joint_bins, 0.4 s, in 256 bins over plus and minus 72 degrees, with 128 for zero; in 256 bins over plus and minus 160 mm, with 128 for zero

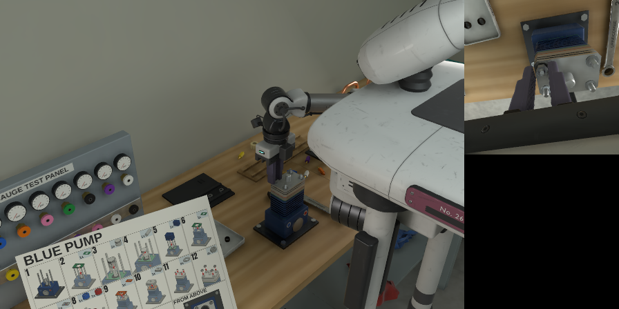R joints 80 98 -68 138 -68 98 -123, 532 -45 1007, 0 1 -100, 9 -100 -1, 18. Torso joints 625. Base. Camera -176 713 1751, 64 -55 -54, -67 -74 -3

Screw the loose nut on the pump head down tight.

127 126 129 128 127 130 94 21 128 128 128 128
